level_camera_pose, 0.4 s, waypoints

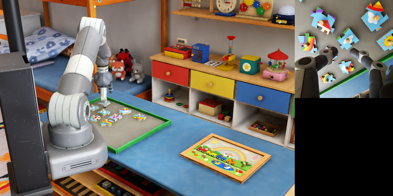R -241 766 1758, 0 100 -1, -7 1 100, 28, tips 0 -27 176, 30 124 157, 0 24 178, -30 124 157. Base. Camera 845, -1 39 92, 100 2 0
R440691690500600499493501600028t500500500i500500500m500500500r500500500 B500500500

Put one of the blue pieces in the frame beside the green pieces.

R437696692500600500493500600028i500500501r500499500
